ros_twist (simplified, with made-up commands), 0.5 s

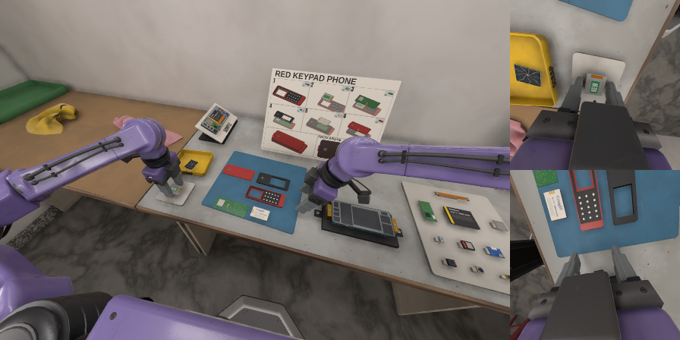R 439 -70 52, 5 34 -94, 99 -15 -1, 60. L 420 342 27, -1 0 -100, -100 7 1, 45. Base. Head 11 48. Camera 127 15 503, 65 13 -75, 19 -98 0

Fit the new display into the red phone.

right_twist: {linear: {x: 0.000, y: 0.000, z: 0.000}, angular: {x: 0.00, y: 0.00, z: 0.00}}
right_gripper: {position: 0.060}
left_twist: {linear: {x: 0.001, y: -0.004, z: 0.013}, angular: {x: 0.00, y: 0.00, z: 0.00}}
left_gripper: {position: 0.028}
cmd_vel: {linear: {x: 0.000, y: 0.000}, angular: {z: 0.000}}
head: {pan: 0.00, tilt: 0.00}
